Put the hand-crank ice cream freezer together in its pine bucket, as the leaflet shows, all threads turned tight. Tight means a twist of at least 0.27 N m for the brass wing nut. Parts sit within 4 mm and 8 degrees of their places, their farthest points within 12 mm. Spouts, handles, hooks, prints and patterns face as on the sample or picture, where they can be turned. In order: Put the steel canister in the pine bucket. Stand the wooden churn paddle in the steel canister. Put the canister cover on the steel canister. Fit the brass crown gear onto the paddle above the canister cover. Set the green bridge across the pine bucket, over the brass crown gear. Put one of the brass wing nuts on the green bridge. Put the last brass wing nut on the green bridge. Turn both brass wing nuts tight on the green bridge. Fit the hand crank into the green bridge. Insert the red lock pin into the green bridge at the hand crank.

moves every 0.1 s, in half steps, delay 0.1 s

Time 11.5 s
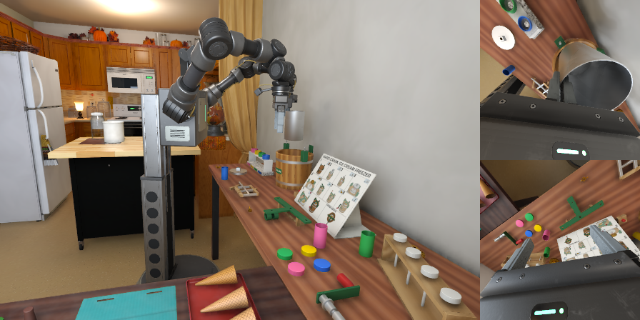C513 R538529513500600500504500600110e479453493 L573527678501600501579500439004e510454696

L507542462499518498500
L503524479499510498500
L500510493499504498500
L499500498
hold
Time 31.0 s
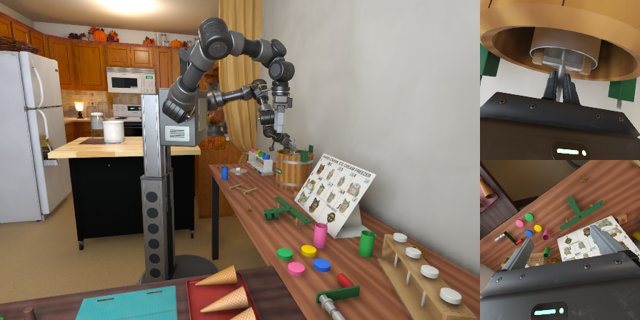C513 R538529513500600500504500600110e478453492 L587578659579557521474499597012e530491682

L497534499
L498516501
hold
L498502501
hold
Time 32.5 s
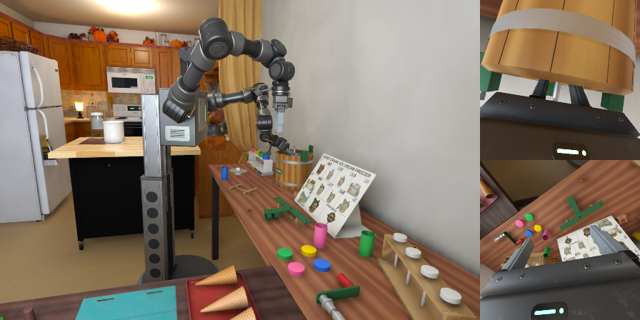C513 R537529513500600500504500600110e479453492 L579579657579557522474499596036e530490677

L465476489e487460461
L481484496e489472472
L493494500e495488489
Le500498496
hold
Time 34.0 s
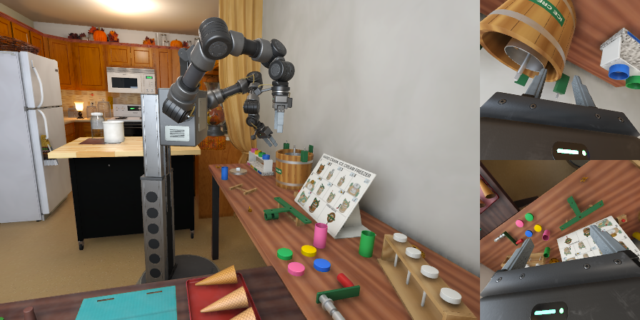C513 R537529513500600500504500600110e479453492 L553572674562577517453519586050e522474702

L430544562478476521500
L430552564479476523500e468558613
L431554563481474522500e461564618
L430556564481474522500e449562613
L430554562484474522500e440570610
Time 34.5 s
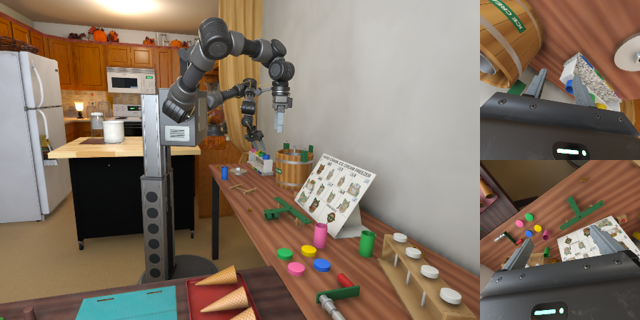C513 R537529513500600500504500600110e479453492 L533585692540591511429523567050e511487735

L429554563485472524500
L430552562486472523500e421570599
L430552562486472523500e413566590
L430552562489472524500e413556575
L430552562489472524500e414556562
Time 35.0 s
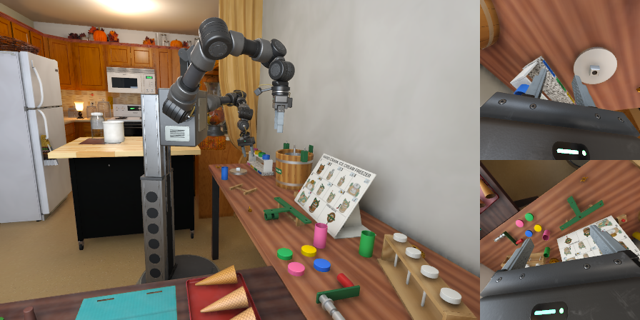C513 R537529513500600500504500600110e479453492 L516598707520598506413515546050e494502756

L435548558491474523500e418544550
L448538548493478519500e439528534
L462528534497484514500
L478514517498492508500
L491506508
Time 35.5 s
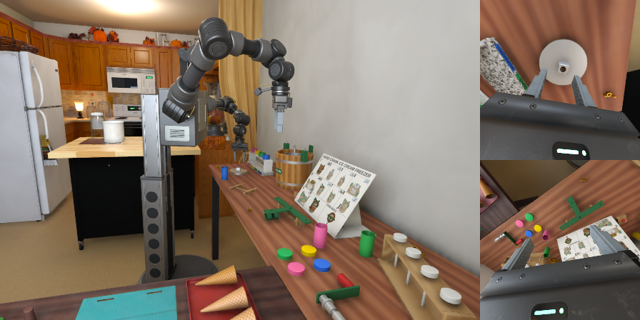C513 R537529513500600500504500600110e479453492 L501609720501600501403501526050e476512767

L497502502
hold
hold
L502500499500498500500
hold
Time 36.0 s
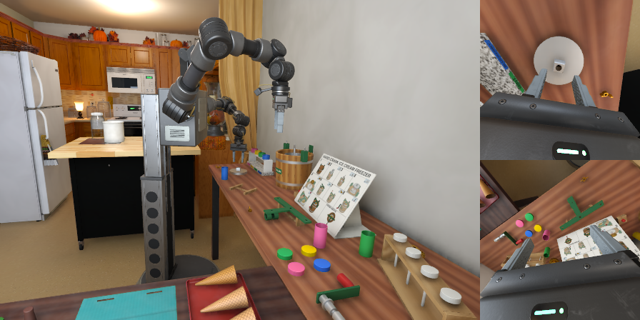C513 R537529513500600500504500600110e479453492 L500610721500600500403500524050e474512768

L500500500500500500500
hold
hold
L502522499
L504546500500498500500e509528496
L503558501
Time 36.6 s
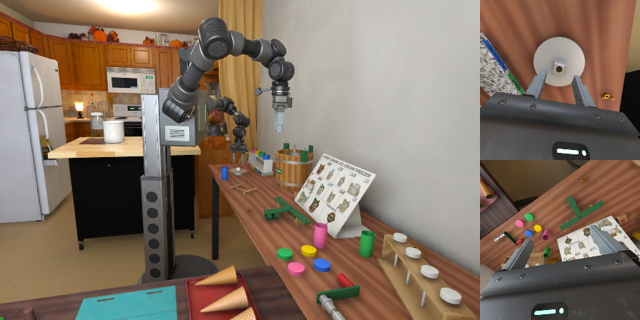C513 R537529513500600500504500600110e479453492 L500613721500600500403500524050e475513768

L500556500
L500544500
L500530500
L500516500
hold
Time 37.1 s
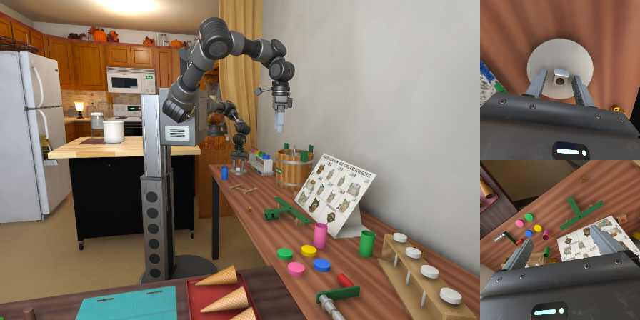C513 R537529513500600500504500600110e479453492 L500625721500600500403500523050e478520766

hold
L500498500500500500460
L500500500500500500460
L500500500500500500460
L500500500500500500467
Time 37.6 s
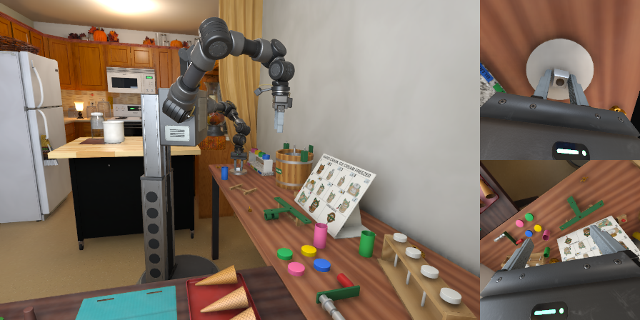C513 R537529513500600500504500600110e479453492 L500625721500600500403500523026e478520766

hold
hold
L500496500
L499484498
L499472498
L500466500
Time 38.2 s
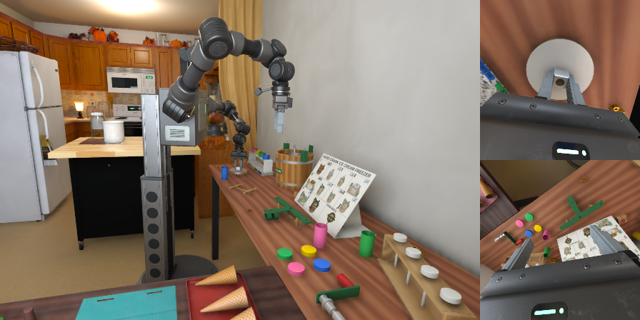C513 R538529513500600500504500600110e479453492 L500622721500600500403500524025e477519766

L502468499
L500482500
L500494500
hold
hold
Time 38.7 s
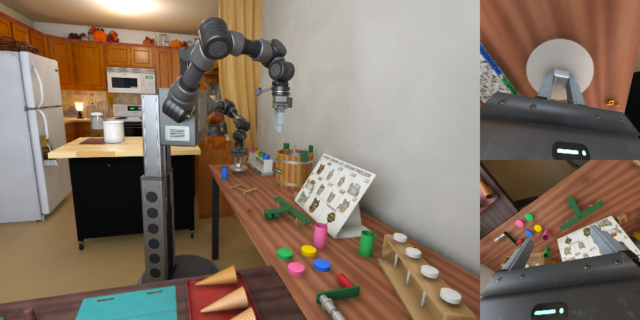C513 R537529513500600500504500600110e479453492 L500618721500600500403500523025e476517767

hold
L512478490500498500500
L526452478500494500500
L543430467500492500500
Re500502500 L551418460500492500500e546454475
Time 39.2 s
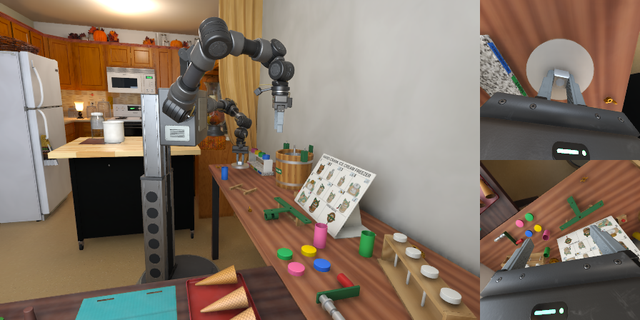C513 R537529513500600500504500600110e479453492 L504612718500600500402500521025e478515766

L556412457500492500500e552444469
L554412458500492500500e548444467
L556412457500490500500e548432460
L559414455500490500500e547428455
L562420453500490500500e546424449
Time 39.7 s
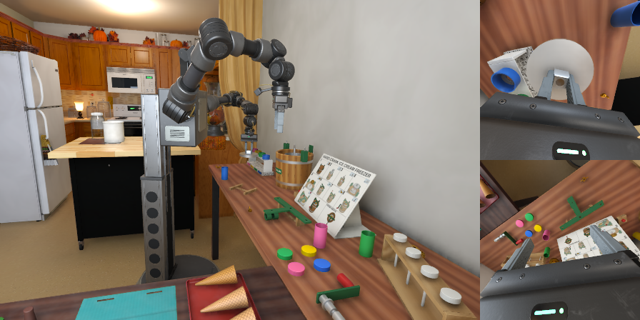C513 R537529513500600500504500600110e479453492 L520587706500600500401500512025e493497756

L566424451500490500500e544426443
L567428450500490500500e542438440
L570430446500488500500e540438434
L571434447500488500500e536436430
L572434446500490500500e534442428
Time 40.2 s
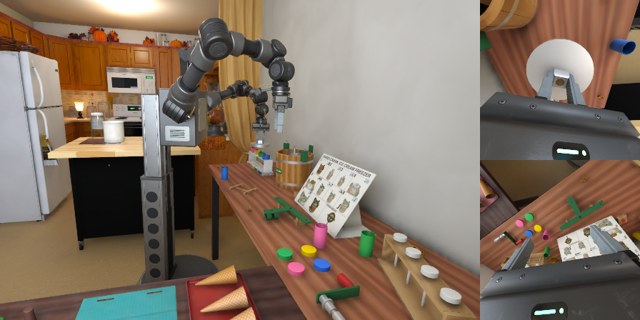C513 R537529513500600500504500600110e479453492 L536570694499600500400499503025e502483743

L574438445499488498500e534458428
L575444442501488497500
L580456439502488499500e537468410
L585466436500486500500e538470397
L588482434500486500500e540488396
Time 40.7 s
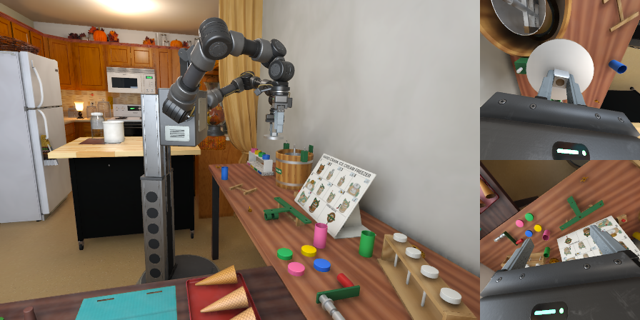C513 R537529513500600500504500600110e479453492 L557555679499600500400499492025e512471722

L588496434499486498500e542506392
L587510435501486497500e543526389
L583518440501486497500e540538389
L564518452501490497500
L547514465499494498500
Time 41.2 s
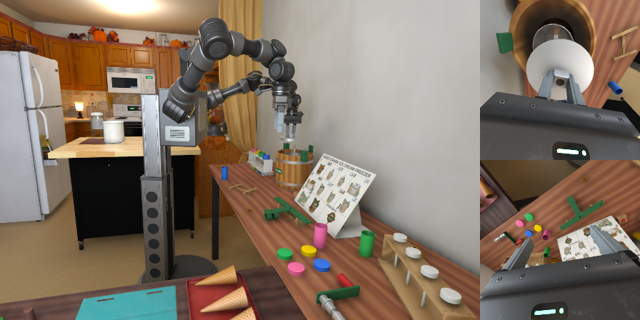C513 R538529513500600500504500600110e479453492 L579556662500600500402500479025e523474692

L527508483500496500500
L511504495
L503500501
hold
hold
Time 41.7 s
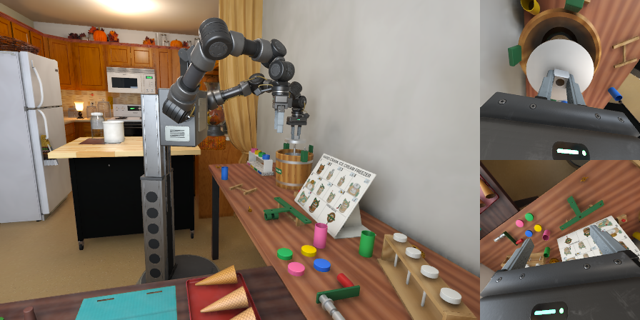C513 R537529513500600500504500600110e479453492 L584557658500600500403500477025e526478681

hold
hold
L500514500500498500500
L500528500
L500532500
L500524500
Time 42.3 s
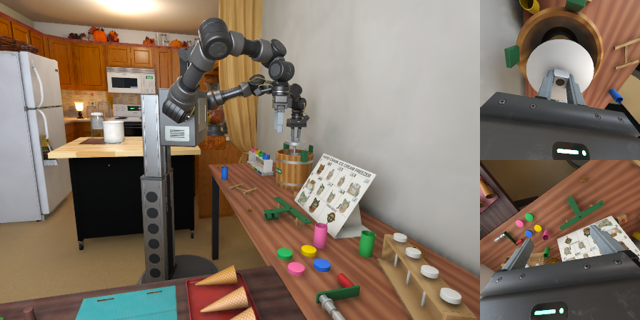C513 R537529513500600500504500600110e479453492 L584561658500600500403500476025e527480682

L500522500
L498522501
L498524501
L500522500
L500514500
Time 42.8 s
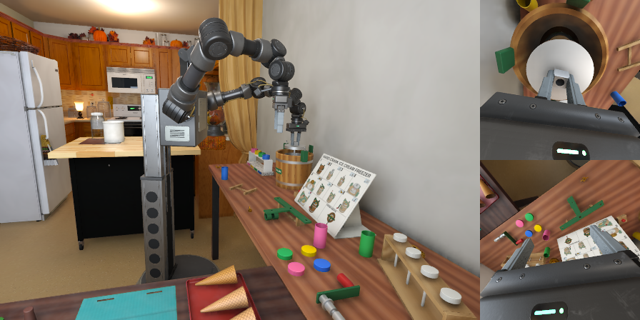C513 R537529513500600500504500600110e479453492 L584568658500600500403500476025e528484683

hold
hold
hold
hold
hold
hold
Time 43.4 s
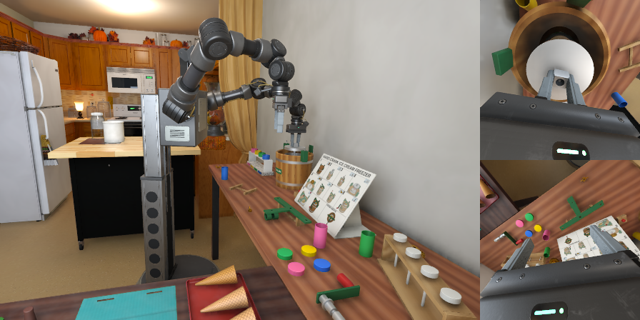C513 R537529513500600500504500600110e479453492 L584569658500600500403500476025e528485683

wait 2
L498500501
L499502503
L501506502
L500508500
L500508500
L500504500
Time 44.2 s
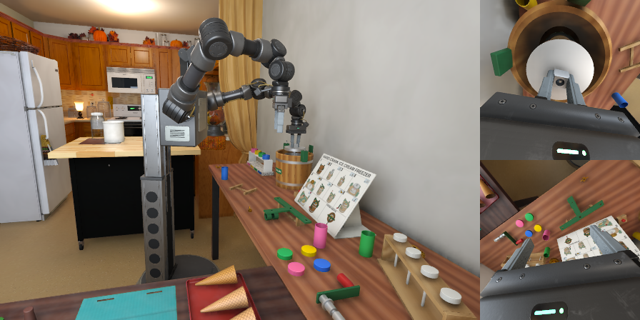C513 R537529513500600500504500600110e479453492 L584570658500600500403500476025e528485684

hold
hold
L497520499502500499500
L499540498
L500542500
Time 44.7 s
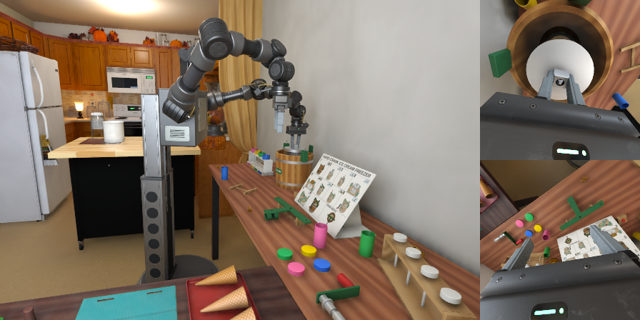C513 R537529513500600500504500600110e479453492 L584572658500600501403500476025e529487684

L500534500
L500526500
L498528501
L498534501
L500536500
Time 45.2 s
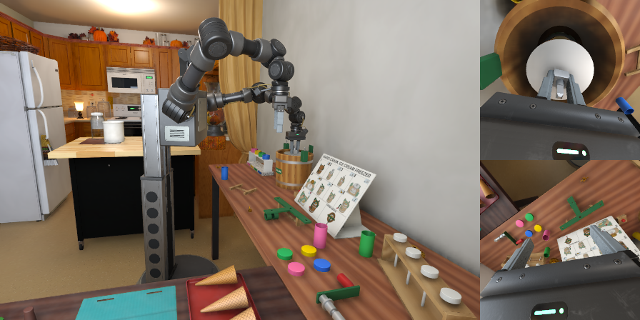C513 R537529513500600500504500600110e479453492 L584580658500600500403500476025e530492684

L500538500
hold
hold
L500520500
L500504500502500499525
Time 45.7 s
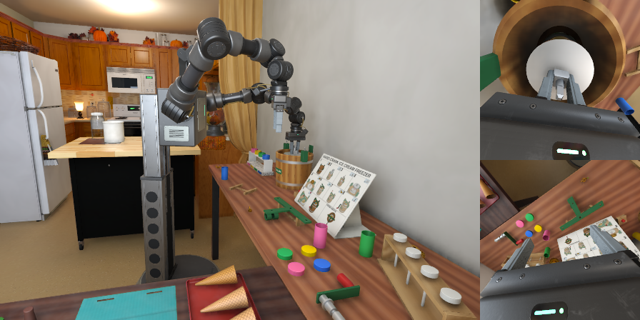C513 R536529513500600500504500600110e479453492 L584580658500600500403500476025e530492683

L500500500
hold
hold
L498496501
L500474500
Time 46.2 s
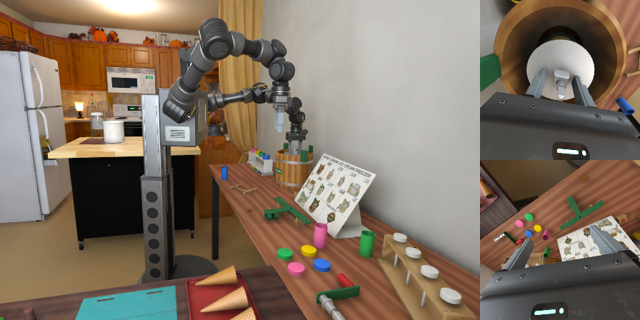C513 R537529513500600500504500600110e479453492 L584580658500600501403501476050e530491684

L501448502
L500426500
L497416499498500501525
L496422498
L497440499
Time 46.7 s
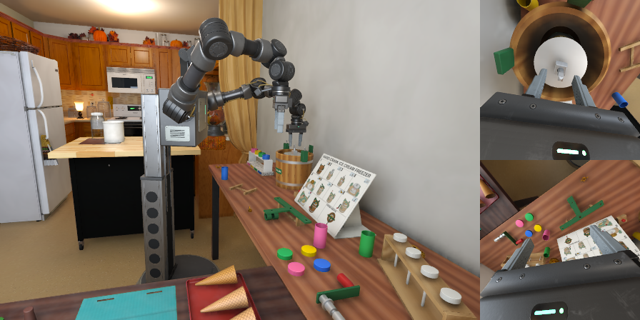C513 R538529513500600500504500600110e479453492 L584566658500600501403501476050e527483683

L500468500
hold
hold
hold
hold
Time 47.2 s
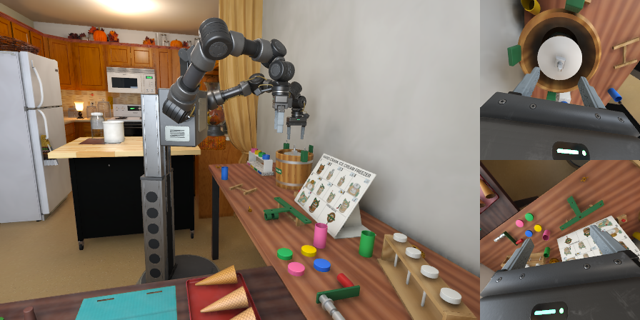C513 R538529513500600500504500600110e479453492 L584558658500600500403500476075e526478682

hold
B500500498
B500500492
B500500483
B500500473
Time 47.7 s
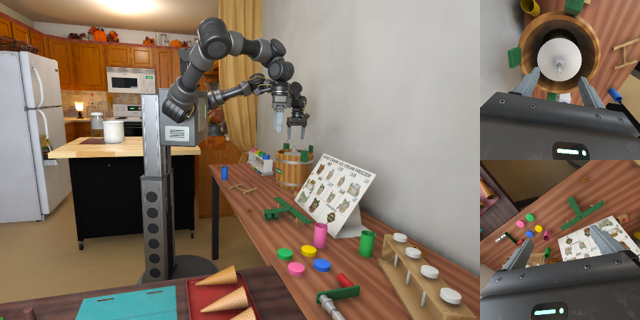C513 R536529511500600500505500600110e478453492 L585558656500600500403500477075e526478681

R497500495 B500500464
L498498494 B500500455
B500500447
B500500441
R497500499 L500500500500502500500 B500500435
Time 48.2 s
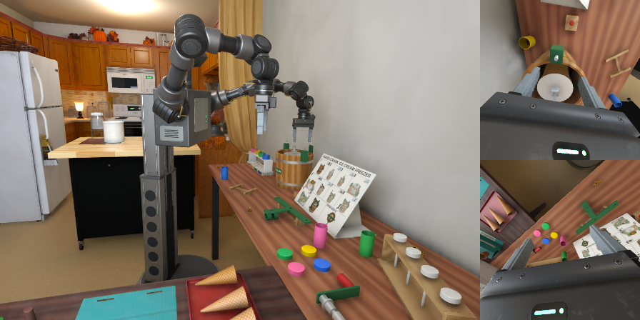C513 R518529494500600500521500598110e459453485 L589558629500600500400500492075e534478665

B500500430
B500500424
L498498497 B500500421
R497500499 B500500418
B500500417
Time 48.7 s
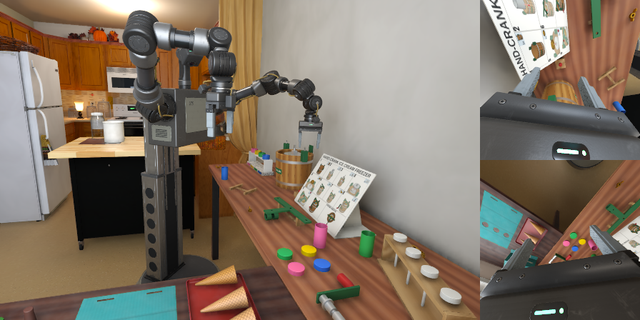C513 R481529471500600500546500589110e423453478 L586558582500600500402500521075e543478632

B500500415
B500500417
B500500419
B500500420
B500500424
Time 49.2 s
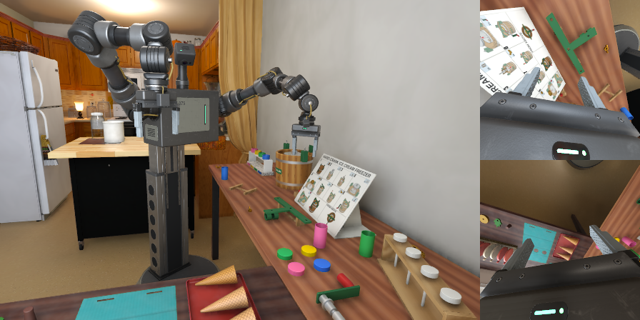C513 R434529459500600500571500571110e381453483 L567558532500600500413500549075e542478593

B500500429
B500500434
L502500503 B500500441
R503498501 L502500503 B500500448
B500500455
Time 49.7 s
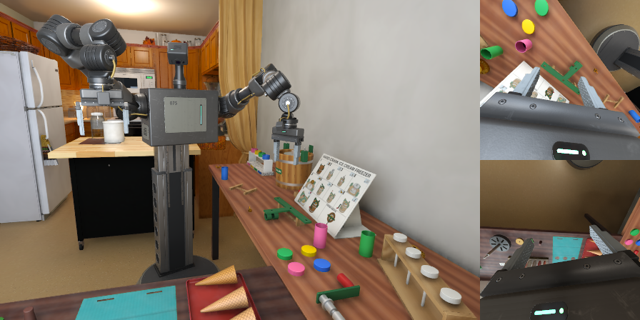C513 R395529459500600500586500551110e348453497 L543558499500600500428500569075e532478563

B500500464
R503500501 L504500502 B500500473
B500500482
R504500502 B500500491
R506500501 L504500502 B503500498
